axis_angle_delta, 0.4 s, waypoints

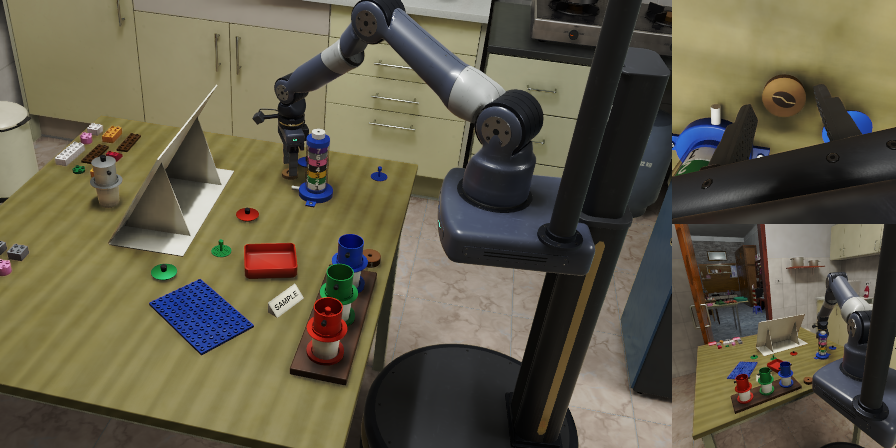R 558 -294 814, 0 0 -100, 37 -93 0, 58. Base. Camera 309 1411 1813, 6 -82 -57, -99 -10 5

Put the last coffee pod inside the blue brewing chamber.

position: 0.0 0.0 -1.8; rotation: 0.37 -0.53 -0.76 0.4; gripper: 5.7
base: 0.0 0.0 0.0
